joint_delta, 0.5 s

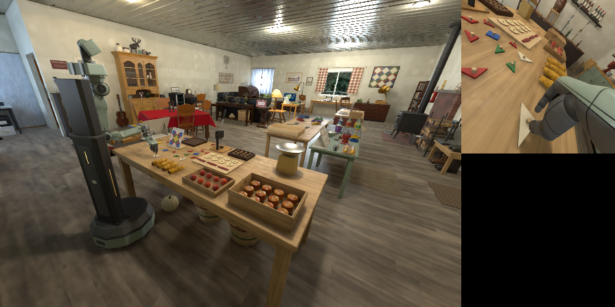R joints 31 -12 112 -37 -94 79, 299 -270 58, 0 0 -100, -42 -91 0, 10, tips 19 36 148, 21 77 150, 8 52 89, -13 48 80. Torso joints 758. Base. Camera -1126 -1467 756, 89 24 -38, 27 -96 3

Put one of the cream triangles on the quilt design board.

R503500469501525518501t500500500i500500500m500500500r499500500 B500500500
